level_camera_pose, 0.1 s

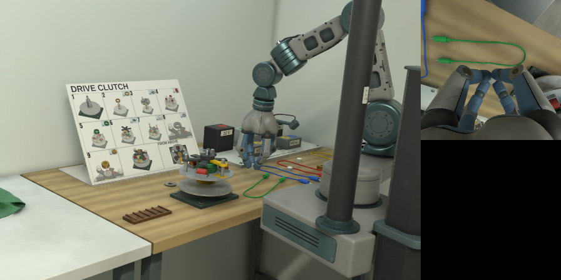R 158 415 1516, -5 100 7, -92 -2 -40, 11, tips 0 -11 156, 14 0 158, 0 19 158, -15 0 158. Base. Camera 1315, 2 23 97, 100 -7 0
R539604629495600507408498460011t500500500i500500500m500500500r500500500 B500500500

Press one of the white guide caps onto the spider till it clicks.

R529594624490599512411496455000t500517489i470500480m500468480r531500479
